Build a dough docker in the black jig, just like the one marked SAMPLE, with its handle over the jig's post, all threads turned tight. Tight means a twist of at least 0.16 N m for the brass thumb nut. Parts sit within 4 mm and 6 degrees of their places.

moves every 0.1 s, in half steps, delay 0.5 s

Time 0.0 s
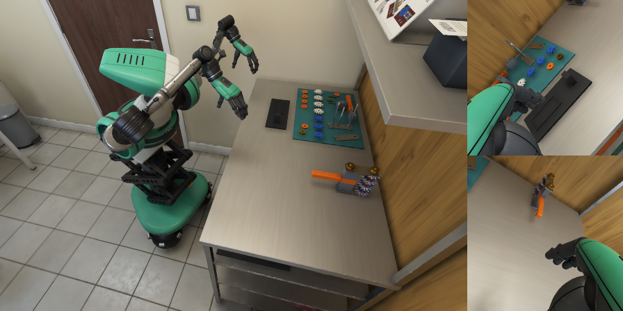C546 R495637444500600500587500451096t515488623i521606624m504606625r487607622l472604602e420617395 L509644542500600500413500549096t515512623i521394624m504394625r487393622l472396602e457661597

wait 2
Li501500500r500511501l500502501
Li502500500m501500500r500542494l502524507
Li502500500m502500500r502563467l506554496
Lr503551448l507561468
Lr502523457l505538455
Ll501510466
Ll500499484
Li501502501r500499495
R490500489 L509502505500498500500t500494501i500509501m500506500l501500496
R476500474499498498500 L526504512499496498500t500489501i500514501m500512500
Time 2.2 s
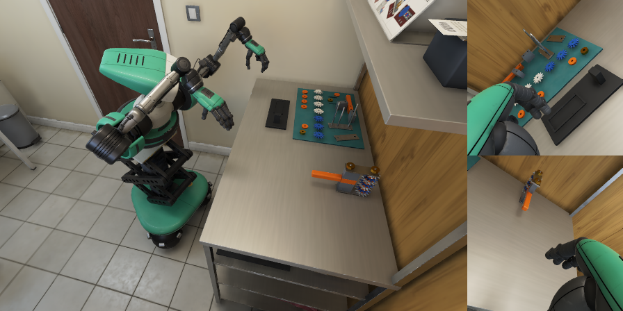C546 R478639423508600497590492457096t515488623i521606624m504606625r487607622l472604602e397625373 L530647551504600501408504538056t515489624i523420626m506417625r490460566l479461559e462663595

R424504412497492493500e388568494 L595516541503484492500t500502500i500499500m500500501r499500500l501500500
R424504412496492491500 L597518540503484492500m500498501l500500501
R424504412496492491500 L592522538501486493500l500500501
R424504412497492493500 L584530535501488493500r500500501
R425504414498492492500 L568534529502492495500
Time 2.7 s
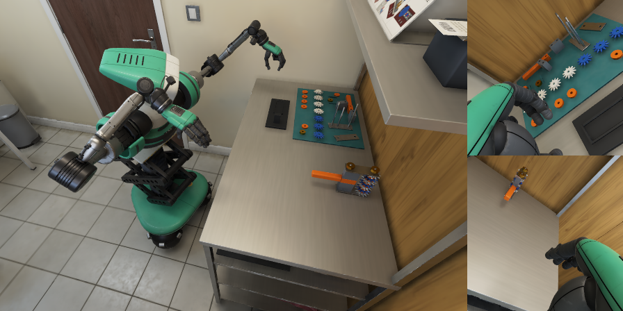C546 R458640400516598494592483464096t515488623i521606624m504606625r487607622l472604602e369641362 L555652562510599502404509525038t515479624i523427625m506425625r491460566l479461560e468660592

R428504415498492492500 L548534521
R438502428497494493500 L526524512501498497500
R452502446497494495500
R471502467 L503502501
hold
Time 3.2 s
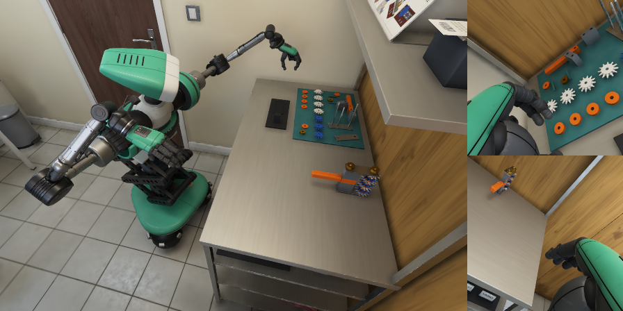C546 R439641377525597493593474472096t515488623i521606624m504606625r487607622l472604602e343660367 L578658572514599505402513514042t515482624i523425625m506425625r490460566l479461560e477657585

R499500498
hold
hold
hold
hold
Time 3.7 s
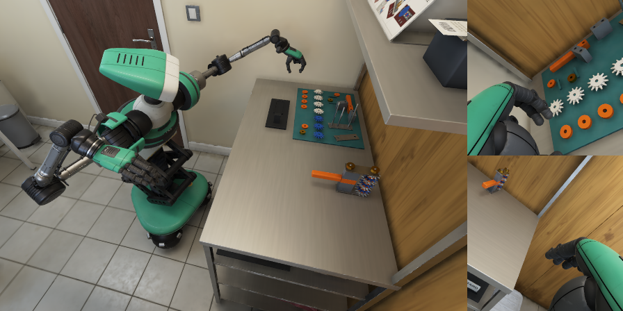C546 R426642362530595493592469477096t515488623i521606624m504606625r487607622l472604602e334667373 L583662574515599506402515513042t515482624i523425625m506425625r490460566l479461560e478657584

L499496498
hold
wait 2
B500501499
B503508494
B509520485
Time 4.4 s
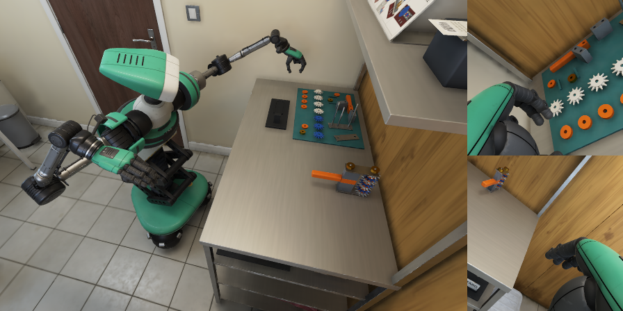C546 R426642362530595492592469477096t515488623i521606624m504606625r487607622l472604602e334667373 L583662574515599506402515513042t515482624i523425625m506425625r490460566l479461560e478657584

B515534474
B520545466
L507508505 B524553461
B526556458
B525555458
B523551461
